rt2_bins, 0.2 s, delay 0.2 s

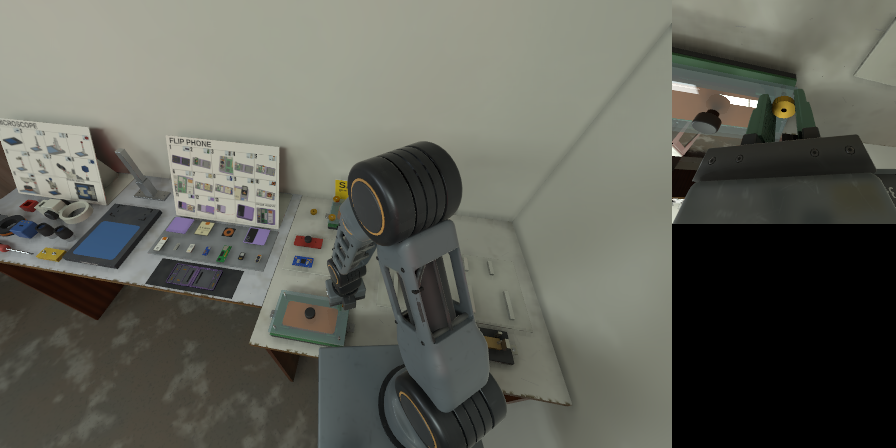R 322 128 866, 0 0 -100, 21 -98 0, 26. Base. Camera 16 164 1583, 64 -2 -77, -4 -100 0

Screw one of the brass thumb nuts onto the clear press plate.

0 128 128 128 128 128 106 212 128 128 128
